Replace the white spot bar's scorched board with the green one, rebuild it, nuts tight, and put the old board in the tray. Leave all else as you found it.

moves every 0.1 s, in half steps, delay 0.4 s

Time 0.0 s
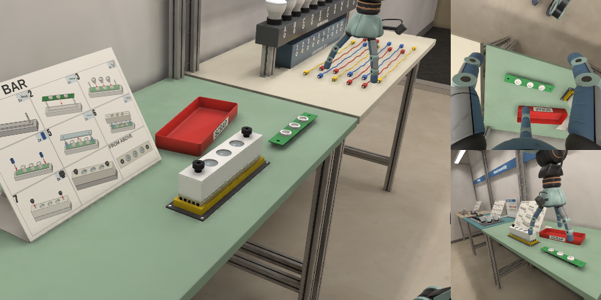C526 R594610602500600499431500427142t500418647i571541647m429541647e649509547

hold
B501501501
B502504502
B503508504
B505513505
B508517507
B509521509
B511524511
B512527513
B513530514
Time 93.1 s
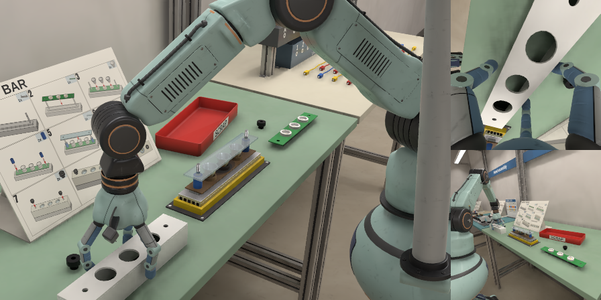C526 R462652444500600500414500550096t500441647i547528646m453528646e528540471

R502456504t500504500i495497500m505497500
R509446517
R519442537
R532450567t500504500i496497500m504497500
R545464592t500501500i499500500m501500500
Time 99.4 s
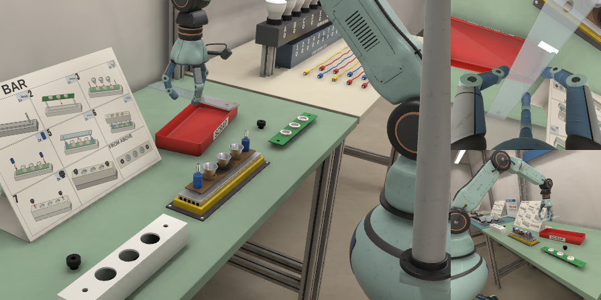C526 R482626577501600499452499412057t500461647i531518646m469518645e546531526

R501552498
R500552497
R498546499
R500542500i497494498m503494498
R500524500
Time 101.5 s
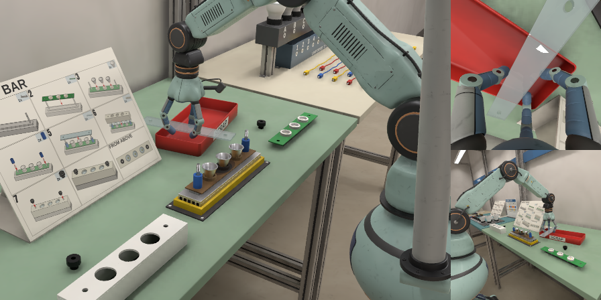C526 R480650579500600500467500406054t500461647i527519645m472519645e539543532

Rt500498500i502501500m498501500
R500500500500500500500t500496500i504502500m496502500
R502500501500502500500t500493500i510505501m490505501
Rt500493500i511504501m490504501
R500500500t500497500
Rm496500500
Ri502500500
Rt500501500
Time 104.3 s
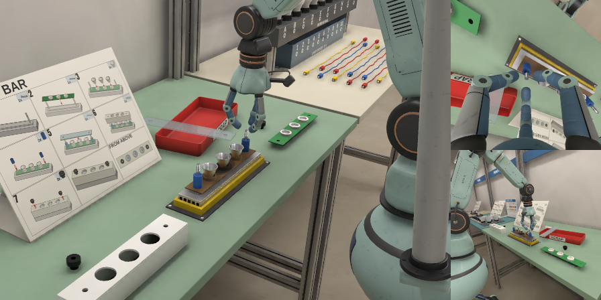C526 R519633552500600500450500414027t500478645i519511645m482511645e569513509

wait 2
R501522498
R501544496
R500546497502500501500
R500532500
R500526500
R500524500
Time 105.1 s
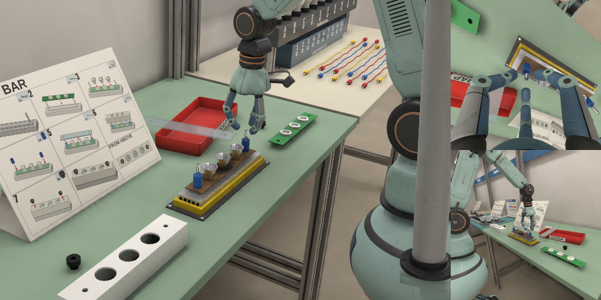C526 R519634552500600500450500414033t500475646i521512646m479512647e568513510

R500514500
R500504500
hold
Rt500511500i490494500m510494500
hold
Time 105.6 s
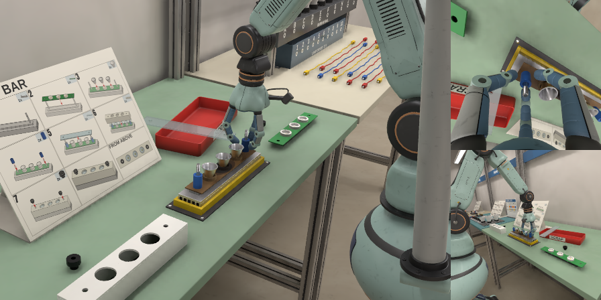C526 R520644552500600500450500414033t500475646i521512646m479512647e563516514

Rt500511500i490494500m510495500
Rt500503499i495497498m505497498
Rt500503498i495497497m506497496
hold
Ri496498497
hold
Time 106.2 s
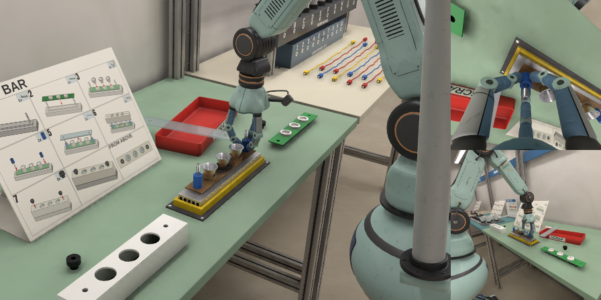C526 R519644552500600500450500414016t500484647i514508647m485508648e563516514

hold
R500482500
R500464500
R501454498
R500450500i496499498m504496497
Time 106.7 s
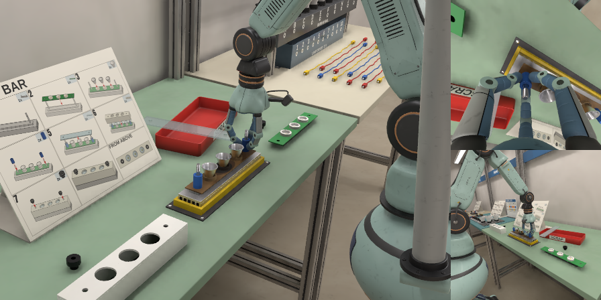C526 R519644552500600500450500414015t500484646i513507646m486508646e563516514

R500450500
R502452504
R509460524500508500500
R519474550498518499500
R530494583498528499500
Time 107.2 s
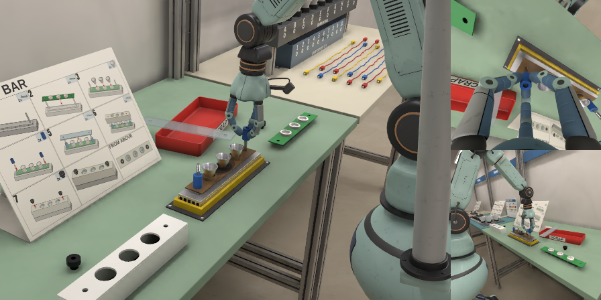C526 R519635552500600500450500414015t500484646i514507646m486508646e568513510

R539512608501536498500
R543524618501538498500t500504498m505497498
R544528617501538498500t500505498i495498499m506496498
R546530618503540500500t500506497i494497498m507496497
R544530620503542500500
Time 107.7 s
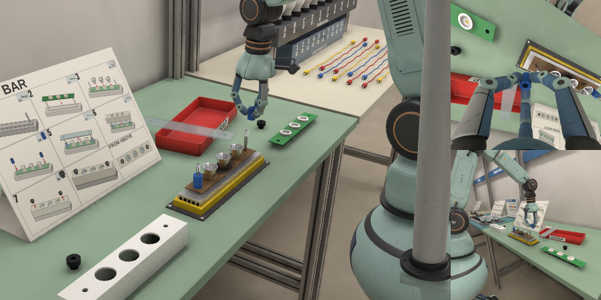C526 R523627562500600500440500420015t500484646i513507646m486507646e571512511

R544528620502540501500
R543530618502540501500
R543530618501540498500m507495497
R543530618501540498500
R541538617503540500500
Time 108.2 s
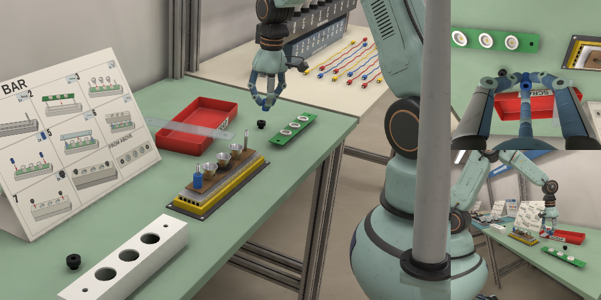C526 R535634594500600500415500447015t500485646i513507646m486508646e567522530

R540546609503540500500
R531556582503532500500
R518560552503522500500
R506546525503512500500
R501528508t500504498i495497497
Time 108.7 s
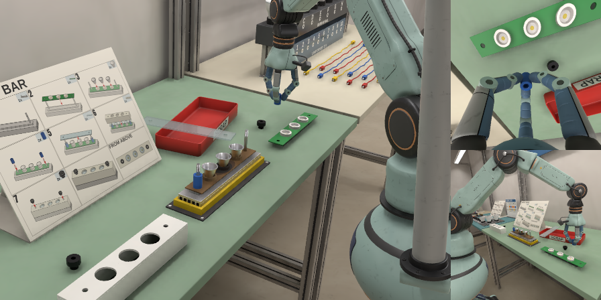C526 R546642625500600499402500482015t500485646i513507646m486508646e568539552

R500516500t500503499i496498498m505496497
R498510499
hold
R500502500i497499498
hold
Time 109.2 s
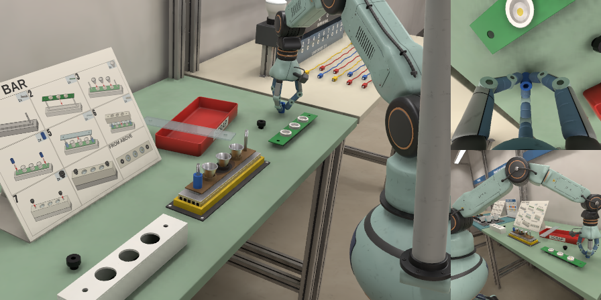C526 R550654638500600499400500500015t500485646i513507646m486508647e570553563

hold
R500500500t500503498i497499499m504498498
Rt500501500i499499500m501499500
Rt500499500i501500500m499500500
Rt500496500i503501500m497501500
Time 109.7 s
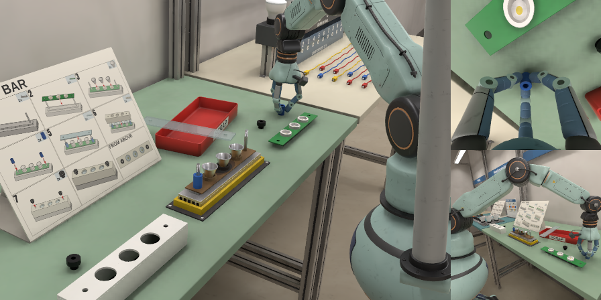C526 R550655638500600500400500500015t500484646i513508646m486507646e569553563

Rt500495500i504503500m495502500
Rt500491500i507504500m493504500
Rt500494500m495504500
Rt500496500
R500496500
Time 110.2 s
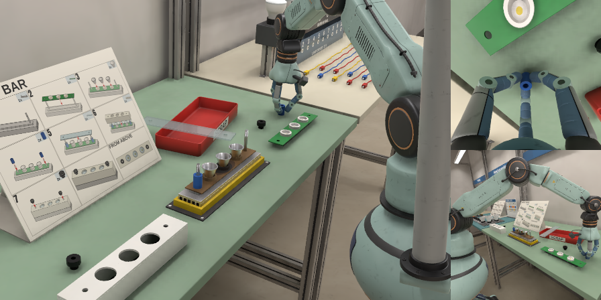C526 R550655638500600500400500500018t500483646i515508646m485508647e569553563

R500474500
R500450497
R494432485
R486424466
R470432434
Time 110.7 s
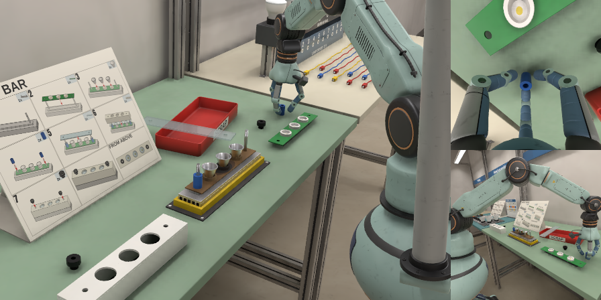C526 R550655638500600500400500500033t500475646i521512646m479512646e569553563

R456450406
R450470388
R448484384
R448490384
R446490383
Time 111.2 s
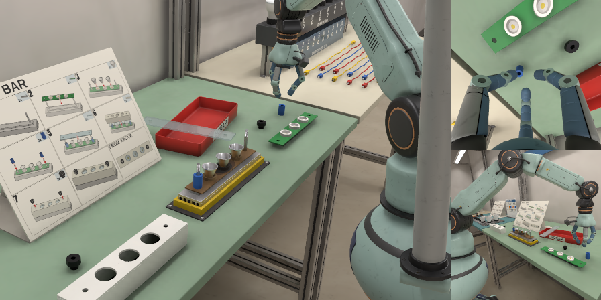C526 R547638631500600500400500500034t500475646i522512646m478512646e569540554

R448490384
R448490384
R448490384
R446490383499500502500
R446490380
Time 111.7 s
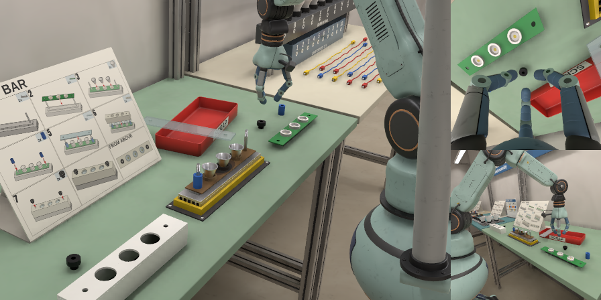C526 R534633600501600501400501500034t500475646i522512646m478512646e566524533

R447490381
R448490384
R446490383
R446490383
R446490386
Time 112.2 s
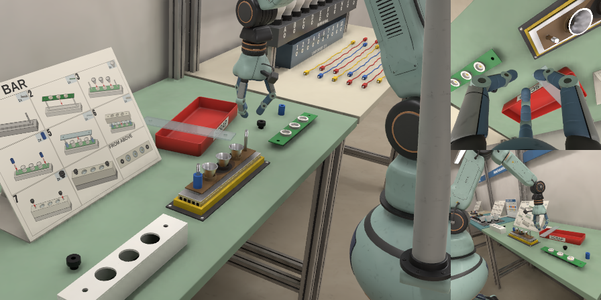C526 R520630568501600501400501500034t500475646i522512646m478512646e566516516

R446490383
R446490380
R446496383
R450506391
R461522420
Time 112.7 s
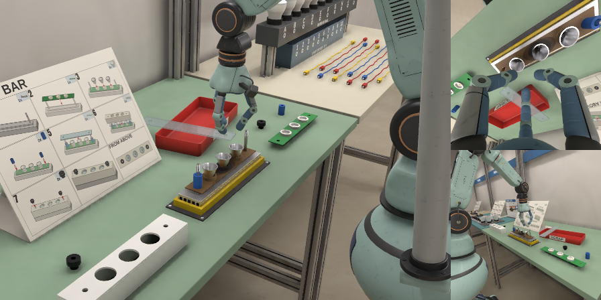C526 R506628537501600501400501500034t500475646i522512646m478512646e567512504

R475534448
R487528475
R494516491
R498506499
R500502500499500502500
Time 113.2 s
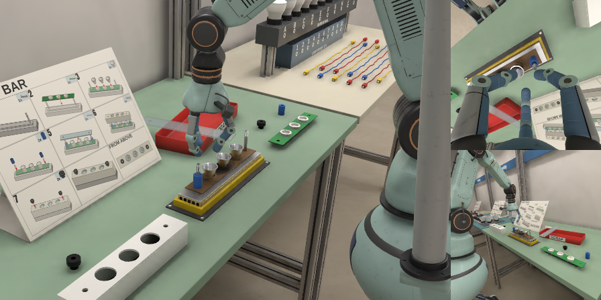C526 R494628508501600501400501500034t500475646i522512646m478513646e562513498

hold
hold
hold
hold
hold
